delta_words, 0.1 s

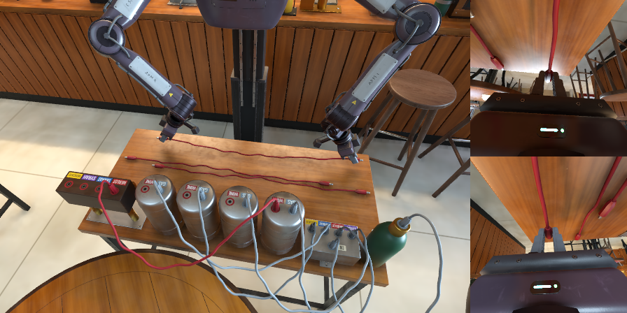R -327 809 767, -55 83 10, -18 0 -98, 15. L 426 809 634, 56 83 -9, 16 0 99, 15. Base. Camera 859, -3 78 63, 100 3 0

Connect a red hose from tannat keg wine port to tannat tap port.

R left 2 up 47 near 12 tipnear 3 cw 3 tipright 4 close 15 L left 6 up 47 near 11 tipnear 1 ccw 3 tipleft 3 close 15 B500500500
